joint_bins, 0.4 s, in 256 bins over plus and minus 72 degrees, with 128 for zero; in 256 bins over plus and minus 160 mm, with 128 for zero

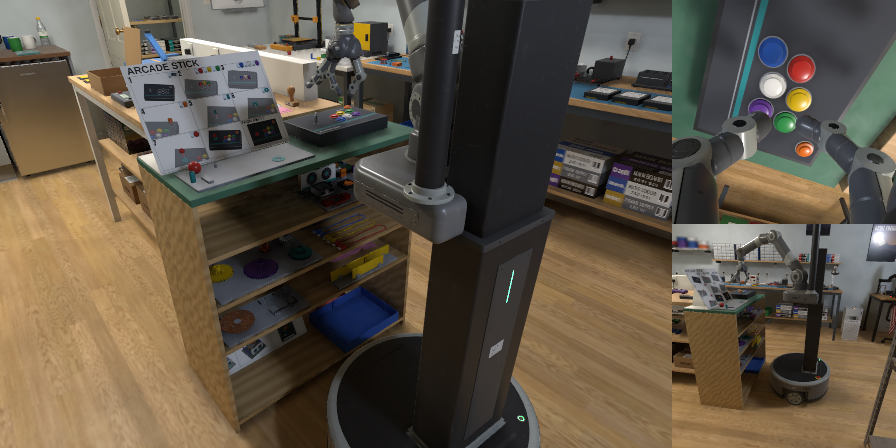R joints 20 34 4 78 -25 80 -64, 662 -189 1014, 1 0 -100, 91 42 1, 22, tips 0 -24 175, 30 123 158, 0 21 177, -30 123 158. Torso joints 718. Base. Camera -544 697 1335, 72 -50 -49, -58 -82 -2

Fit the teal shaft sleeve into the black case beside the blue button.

117 113 131 146 129 124 142 41 128 125 129 128 128 128 128 131 129 128 128 128 128 128 128 128
